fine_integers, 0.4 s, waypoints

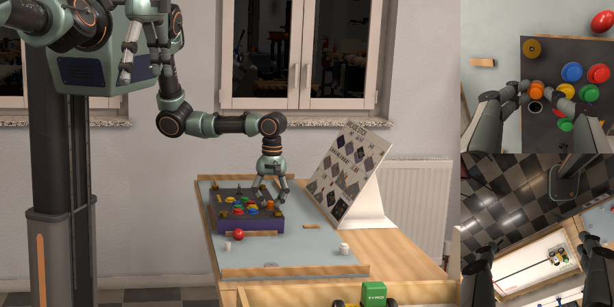R 330 -399 534, 0 0 -100, 0 100 0, 126, tips 0 -75 146, 12 74 147, -12 74 147. L 380 338 82, 0 0 -100, -91 -42 0, 19, tips 0 19 145, 12 -18 146, -12 -17 146. Base. Camera 802 -1376 649, -30 93 -23, 95 31 2
32959,-39944,53407,6,-31397,2,12610,0,-7490,14558,1152,7365,14673,-1151,7365,14673,37987,33845,8236,26498,-16852,54,1926,0,1856,14467,1152,-1817,14621,-1151,-1744,14591,0,0,0

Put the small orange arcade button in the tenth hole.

32989,-39965,53395,5,-31390,-6,12610,0,-7487,14559,1152,7360,14675,-1151,7360,14675,38083,33807,7747,26504,-16858,49,457,0,959,14150,1151,-1146,14381,-1151,-1063,14359,0,1,1
